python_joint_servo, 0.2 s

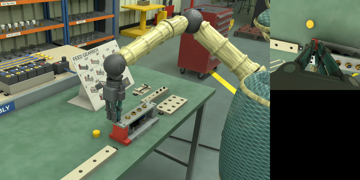R joints 124 -1 72 93 -55 -73 86, 592 283 930, 0 1 -100, -6 -100 -1, 12. Torso joints 451. Base. Camera -40 1022 1527, 52 -73 -44, -80 -60 4
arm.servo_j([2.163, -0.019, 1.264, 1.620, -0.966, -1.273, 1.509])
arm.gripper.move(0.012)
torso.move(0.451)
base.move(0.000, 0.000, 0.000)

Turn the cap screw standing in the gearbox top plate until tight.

arm.servo_j([2.239, -0.033, 1.185, 1.641, -0.880, -1.210, 1.951])
arm.gripper.move(0.000)
torso.move(0.452)
